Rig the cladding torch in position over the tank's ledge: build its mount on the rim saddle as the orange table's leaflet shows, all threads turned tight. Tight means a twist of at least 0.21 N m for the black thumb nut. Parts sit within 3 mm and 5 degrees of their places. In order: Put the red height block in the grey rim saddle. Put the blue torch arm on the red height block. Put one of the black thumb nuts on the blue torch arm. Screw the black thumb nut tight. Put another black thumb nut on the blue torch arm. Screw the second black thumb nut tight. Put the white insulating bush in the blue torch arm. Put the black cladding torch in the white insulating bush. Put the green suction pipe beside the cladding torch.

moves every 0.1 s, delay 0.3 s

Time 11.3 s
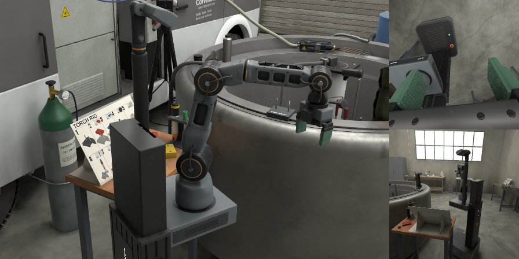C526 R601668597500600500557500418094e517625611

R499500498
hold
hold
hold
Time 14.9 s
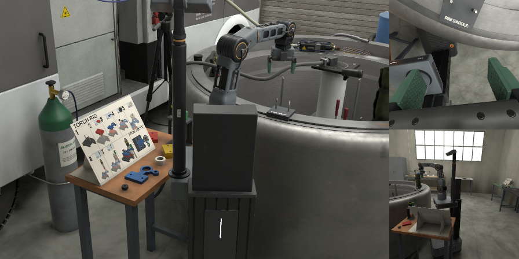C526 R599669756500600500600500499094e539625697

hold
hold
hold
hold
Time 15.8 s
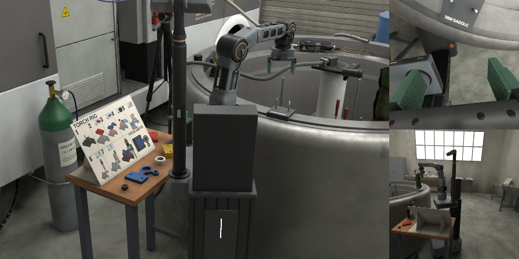C526 R599668756500600500600500500094e539625697

R480459515500481500500
R473464520500481500500
R467472524500481500500
R463480526500481501500
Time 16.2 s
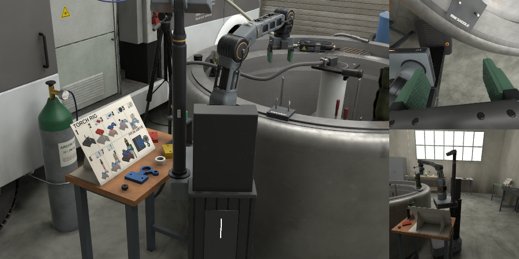C526 R595652758500600501597500522072e540626699

R460488527500481501500
R458494528500481500500
R457500528500482500500
R457504528500481501500
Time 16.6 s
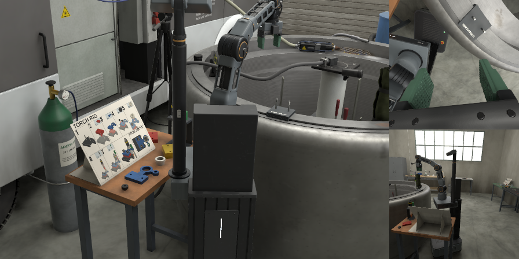C526 R578640769500600500586500552071e539626703

R457508526500481501500
R457511525500481500500
R456515524500481500500
R457517523500481501500
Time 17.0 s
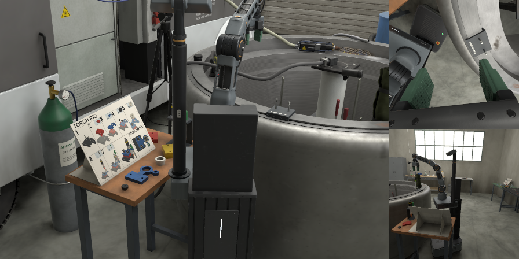C526 R560641780500600500568500573071e536627707

R457519522500481501500
R458520521501481501500
R458522520501481500500
R458524519500481500500
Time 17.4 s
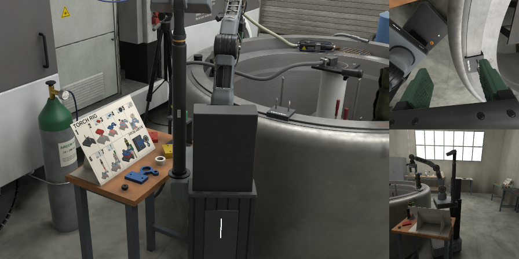C526 R541648789500600499545500589071e533628710

R459525517500481501500
R459527516500481501500
R460527515500481500500
R461529515500481500500
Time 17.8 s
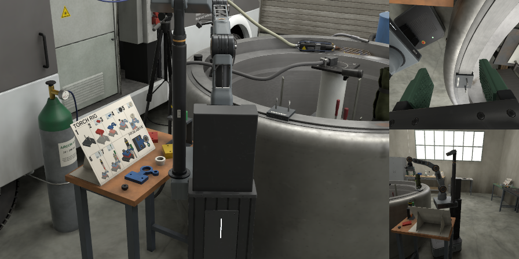C526 R525656795500600500522500597071e528629714

R461530514501481501500
R464529511501483501500
R478518506500489500500
R492507503
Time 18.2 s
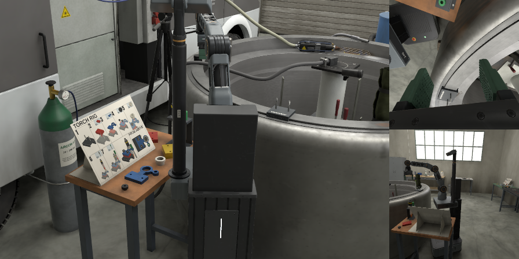C526 R508668801500600500494500600071e524631720

hold
hold
hold
hold
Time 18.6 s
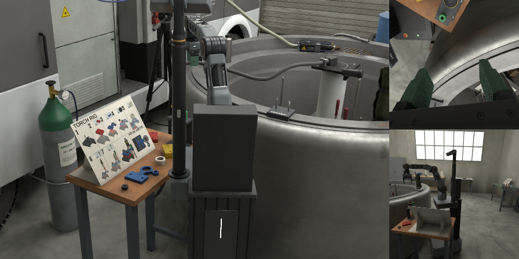C526 R500674803500600500481500598071e521632722

R486513504500492501500
R470527508500484500500
R462536511500481500500
R464536510500481500500
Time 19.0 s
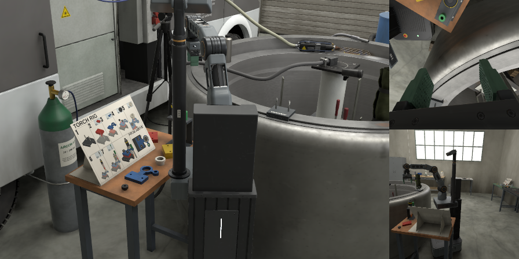C526 R498676803499600500477500597071e521633722

R466536508500481500500
R467537508500481500500
R467538507500481501500
R469539507500481501500
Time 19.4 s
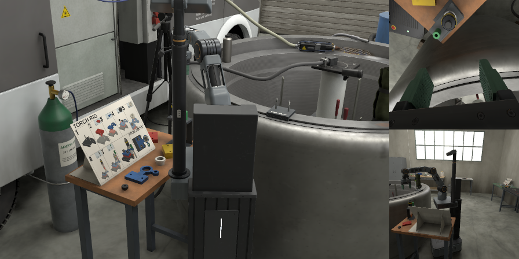C526 R483691807500600499451501587071e514638729

R471540506501482501500
R472542505501481500500
R474543505500481500500
R475544505500481500500
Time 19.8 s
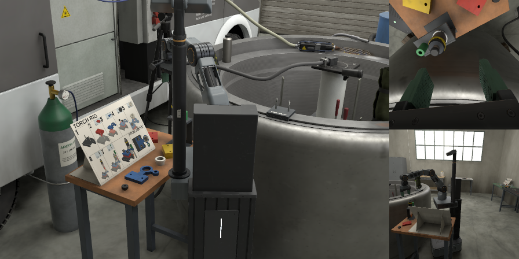C526 R468710810500600500427500568071e507644735

R477545504500482501500
R479546503500481501500
R481546503500481501500
R483547503501481500500
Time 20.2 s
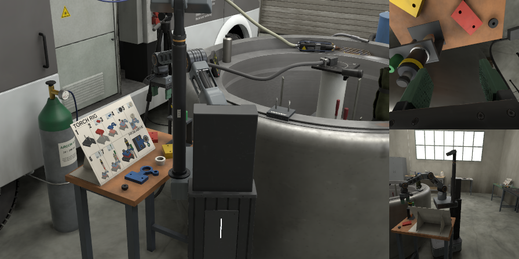C526 R458727811500600499412500548071e500653741

R486548503501481500500
R488549502500481500500
R491548502500482501500
R494546501500483501500
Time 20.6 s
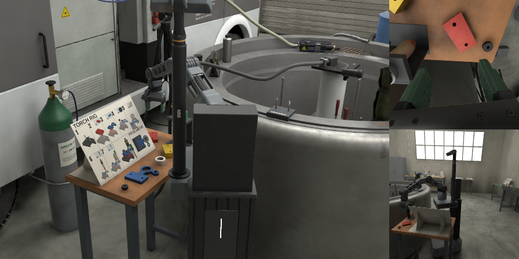C526 R451747812500600500402500522071e493665746

R496538500501486500500
R498530500501489500500
R499517500500494500500
R501507500500497500500
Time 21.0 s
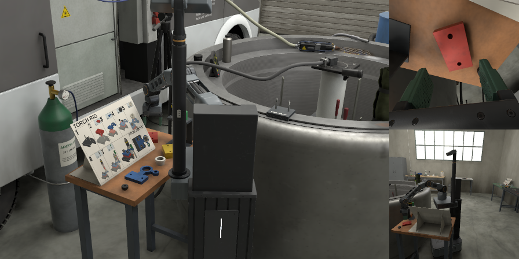C526 R448767812500600500400500495071e490676750

hold
R500500500
hold
hold
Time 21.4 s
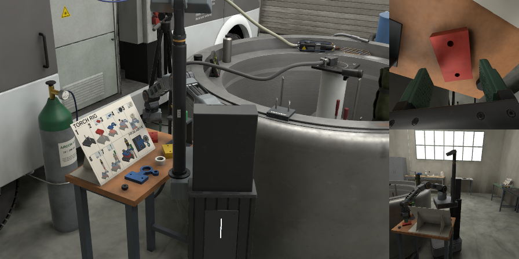C526 R448770812500600500400500491071e489679751

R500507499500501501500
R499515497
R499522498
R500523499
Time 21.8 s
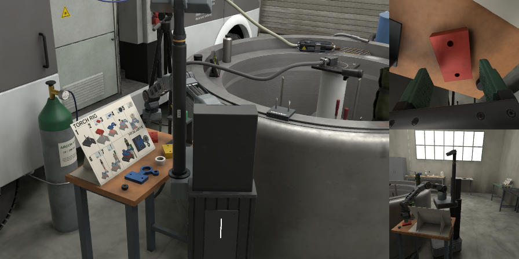C526 R448771812499600500400499491071e489680751

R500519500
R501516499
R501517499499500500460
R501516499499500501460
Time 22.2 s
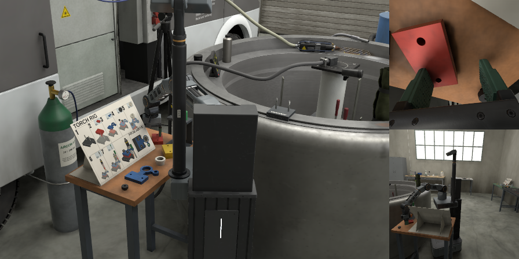C526 R447778812500600500400500491071e488684752

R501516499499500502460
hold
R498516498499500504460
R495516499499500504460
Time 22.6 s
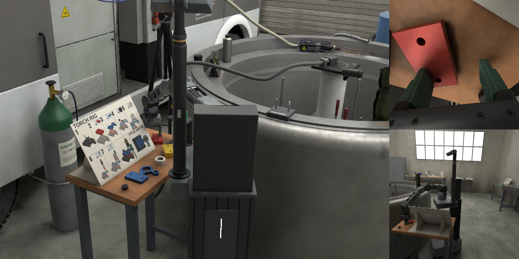C526 R448778812503600500400503492065e488686752

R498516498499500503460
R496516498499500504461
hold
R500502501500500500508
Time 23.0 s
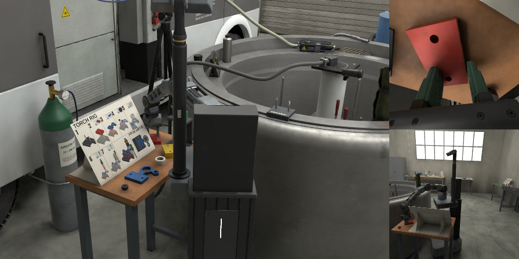C526 R448778812501600500400502492031e488685752

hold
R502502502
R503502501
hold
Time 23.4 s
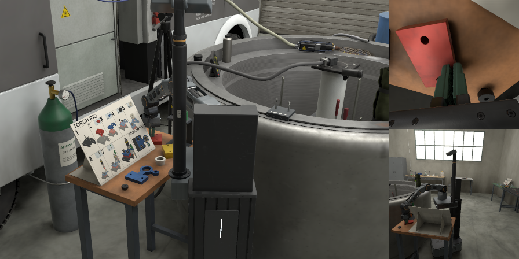C526 R447778812502600500400502491000e487685752

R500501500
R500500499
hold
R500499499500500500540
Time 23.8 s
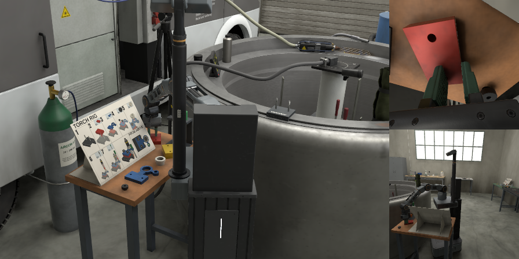C526 R448778813501600500400501491031e488685752

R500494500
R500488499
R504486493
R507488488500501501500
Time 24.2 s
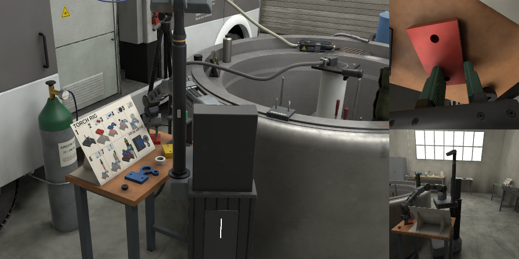C526 R448777812501600500400501492031e488684752

R509493486500502501500
R509499487
R505502492499501501500
R502503498
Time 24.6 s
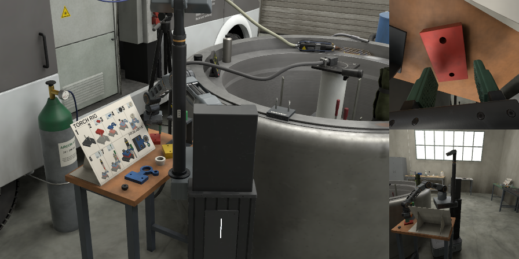C526 R450772808500600500400500493066e490675750

hold
R500501500
hold
hold
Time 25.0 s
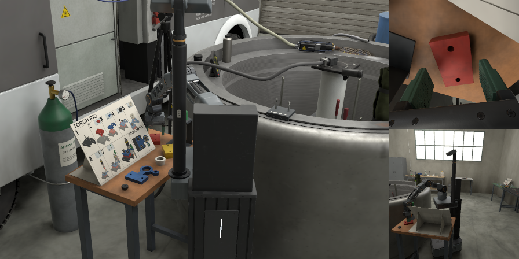C526 R452773806500600499400500494071e490674749

R499507501
R498514501500499500500
R499518500
R500515500
R500513500
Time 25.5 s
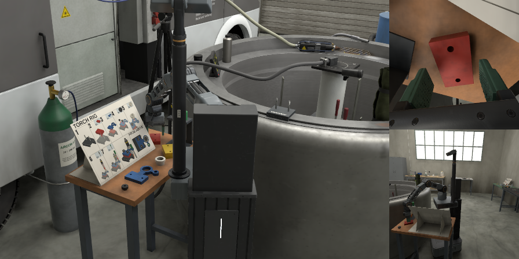C526 R452775807500600499400500494071e490676750

R500510501501500500500
R500506500
hold
hold
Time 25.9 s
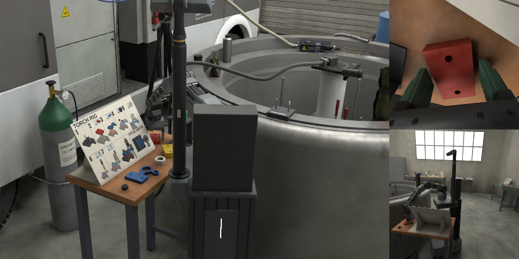C526 R451781807500600499400500493071e489680751

R500500500500500500460
R500500500500500500460
R500500500500500500460
hold
R500500500500500500460
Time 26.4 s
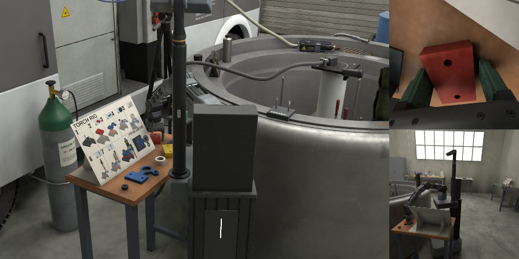C526 R451782807500600500400500493071e489680751

R500500500500500500460
R500500500500500500490
R500500500500500500490
R500498500500500500490
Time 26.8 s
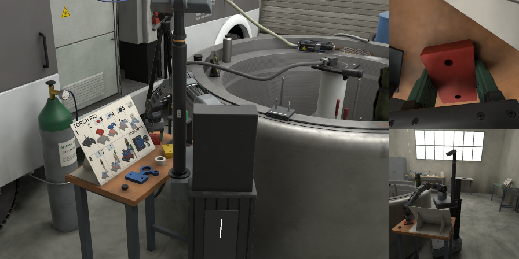C526 R451782807500600500400500493056e489680751

R500494500
R500486500
R500477500
R500477500
R500487500
hold
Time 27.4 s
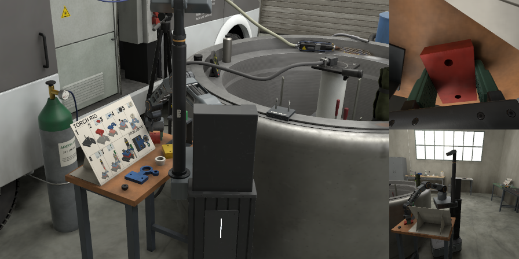C526 R451778807500600500400500493056e489677750

hold
hold
R501483500
R502466500
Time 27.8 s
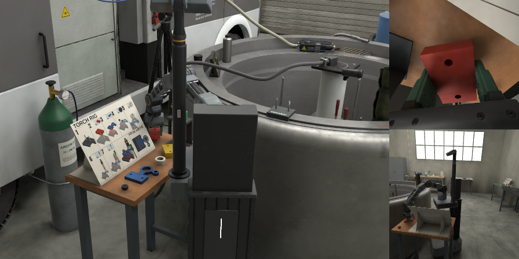C526 R451774807500600500400500493056e490675749

R503451500500501500500
R505446499500502500500
R507444500500508500500
R510444500499514500500
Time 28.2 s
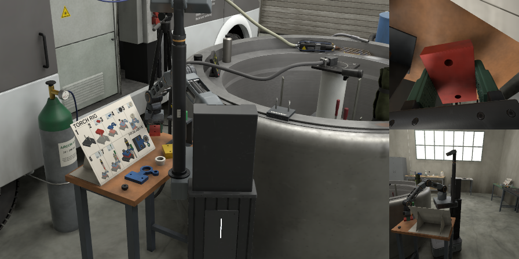C526 R452765807500600500400500493056e492667747

R513443501499517500500
R516444500500518500500
R519446499500518499500
R522447499500517499500
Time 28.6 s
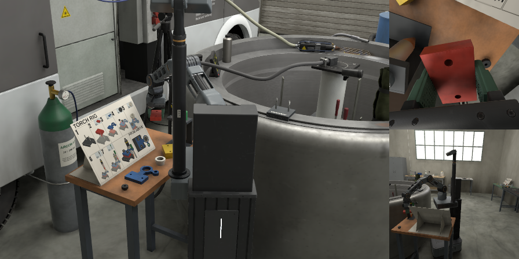C526 R455742807500600500400500507056e497655741

R525448500500517500500
R529449499500518500500
R532452499500518500500
R534455499500518500500
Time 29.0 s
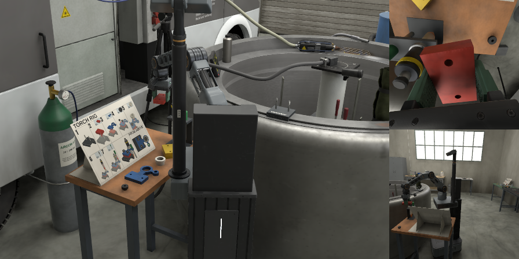C526 R463719807500600500405500532056e505645735

R537457498499518500500
R540459497499517500500
R543462496500517499500
R546465496500517499500
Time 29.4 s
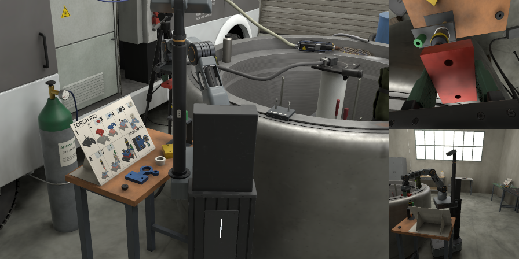C526 R477699807500600500417500555056e513638729

R547468495500518500500
R549471494500518500500
R551475492500517499500
R552478491500517499500
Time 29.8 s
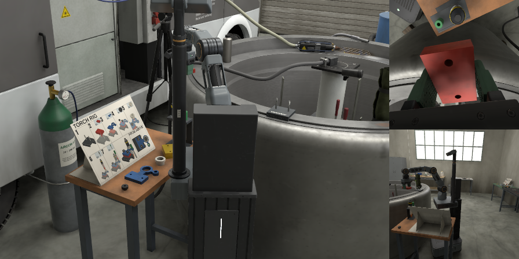C526 R495684806500600500433500574056e520634724

R553481491500517500500
R555483489500518500500
R555487488500518500500
R555490487499517499500
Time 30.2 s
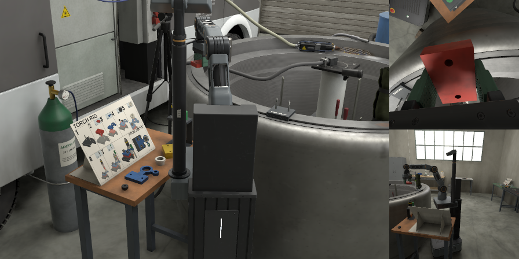C526 R517674803500600500454500589056e527631719

R556493485499517499500
R556496484500517499500
R555500482500517500500
R554503482500518500500
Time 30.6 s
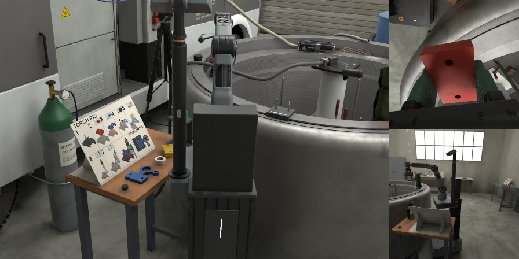C526 R543669798500600499481501598056e533629715

R553506481500518499500
R552509479500517499500
R551513478500517499500
R550516478500517500500
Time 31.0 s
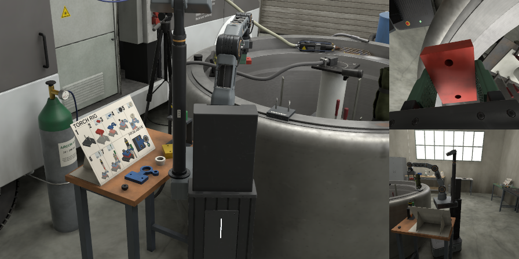C526 R563669792499600500504500600056e538628712

R547520478500517500500
R546524478500517499500
R543530478499517499500
R539535480499515500500
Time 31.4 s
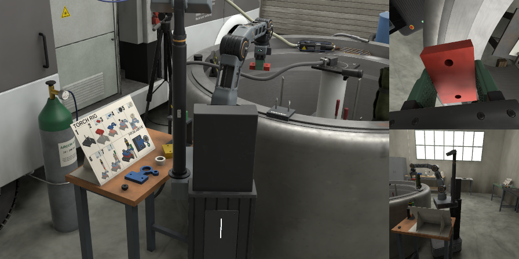C526 R585675784499600500529500596056e544629710

R532541483500509500500
R525543487
R515539492
R508531496
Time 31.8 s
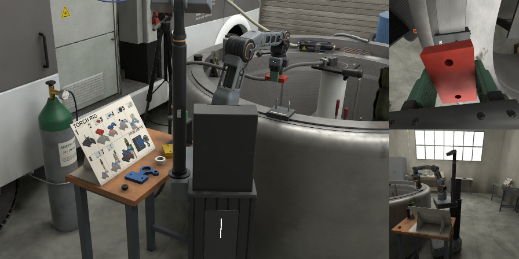C526 R602688776499600499550501587056e550630711

R502518499
R500507500
R500501500
hold
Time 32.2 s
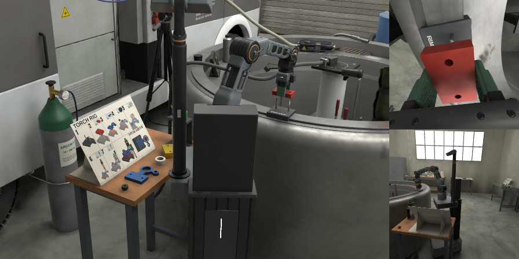C526 R608704773500600500551501586056e553632713

hold
R500501500
R500503500
R500504500
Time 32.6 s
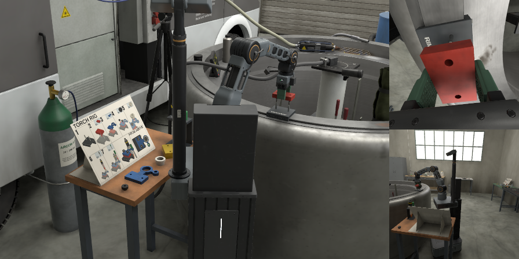C526 R608705773500600500550500586056e553632713

R500504500500501500500
R500504500
R500503500
R500502500
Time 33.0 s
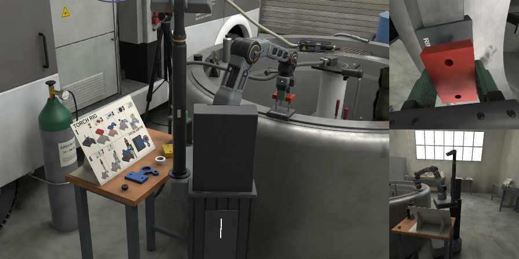C526 R608706773500600500551500586056e554632713

R500502500
R500502500
R500502499
R499503499
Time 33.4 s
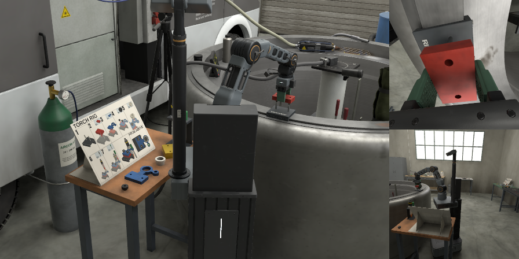C526 R609708773500600500551500586056e554632714

R499504500
R500504500
R500505500
R500504500
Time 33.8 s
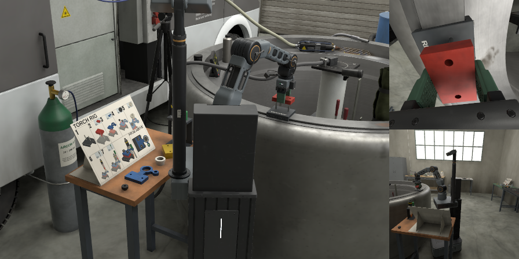C526 R608710773500600500551500586056e554633714

R500504500
R500503500
R500503500
hold
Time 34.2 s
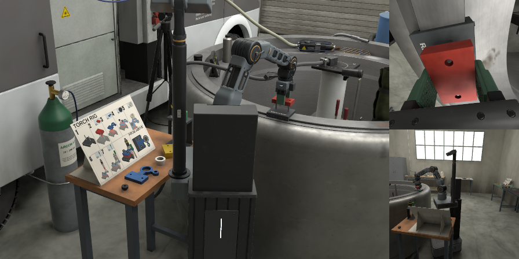C526 R608712773500600500551500586056e555633714

hold
hold
R500506500
R500513500
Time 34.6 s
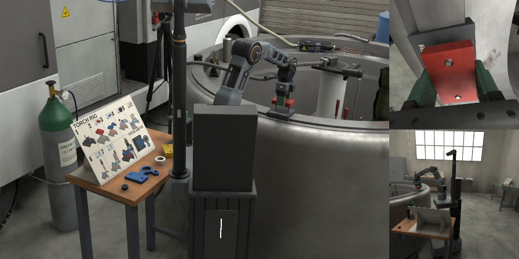C526 R608713773500600500551500586056e555633715

R500517500
R500515500
R499511499
R499506500500499500500
R500501500
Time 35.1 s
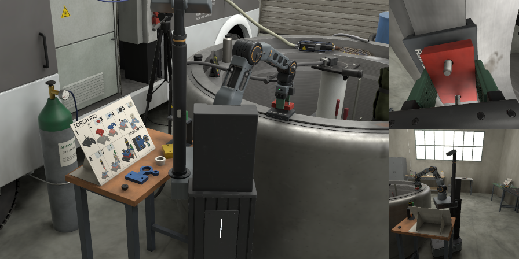C526 R609719773500600500551500586056e556634716

R500500500
hold
hold
R500501500500500500511
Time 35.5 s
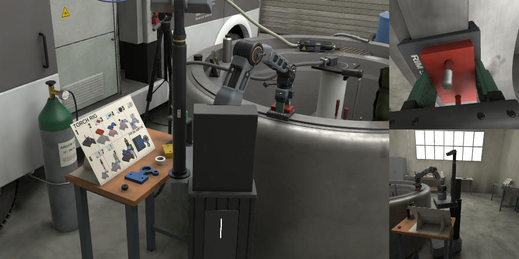C526 R608721773500600500550500586056e557635717

hold
hold
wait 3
R500495500
R500486500
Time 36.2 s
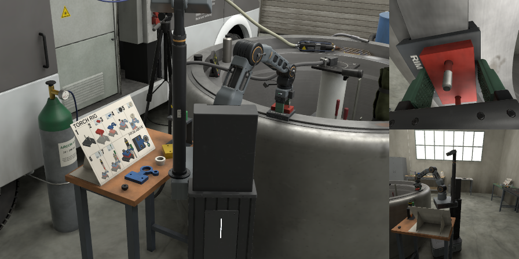C526 R608721773500600500550500586067e557635717

R496473500
R488461500
R474459501500500500504
R460468502
R450481503
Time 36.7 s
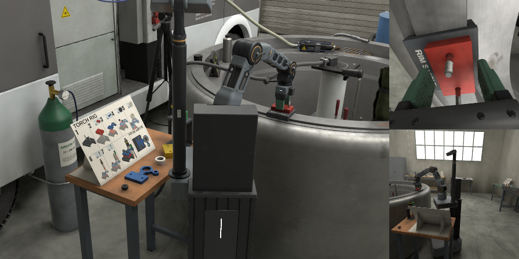C526 R607713773500600500551500586067e553632713

R445491502
R443498501
R443503499
R445507498
